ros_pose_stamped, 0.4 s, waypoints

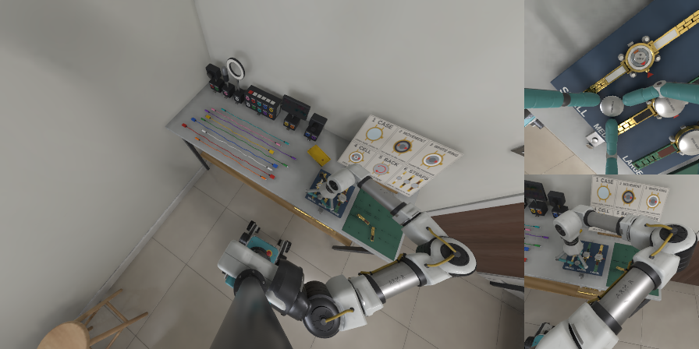R 487 -139 -3, 0 0 -100, 35 -94 0, 32, tips 0 -22 167, 19 11 167, -19 11 167. Base. Camera 137 20 951, 31 18 -93, 49 -87 -1
pose: {position: {x: 0.4869, y: -0.1389, z: -0.0026}, orientation: {x: -0.984, y: -0.180, z: 0.000, w: 0.000}}
gripper: {position: 0.0317}
thumb: {thumb_x: 0.0000, thumb_y: -0.0223, thumb_z: 0.1672}
index: {index_x: 0.0191, index_y: 0.0109, index_z: 0.1671}
middle: {middle_x: -0.0194, middle_y: 0.0114, middle_z: 0.1671}
base: {forward: 0.0000, left: 0.0000, turn_left: 0.000}

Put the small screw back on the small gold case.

pose: {position: {x: 0.4873, y: -0.1393, z: -0.0066}, orientation: {x: -0.983, y: -0.182, z: 0.000, w: 0.003}}
gripper: {position: 0.0267}
thumb: {thumb_x: 0.0000, thumb_y: -0.0178, thumb_z: 0.1677}
index: {index_x: 0.0151, index_y: 0.0089, index_z: 0.1681}
middle: {middle_x: -0.0163, middle_y: 0.0093, middle_z: 0.1681}
base: {forward: 0.0000, left: 0.0001, turn_left: 0.000}
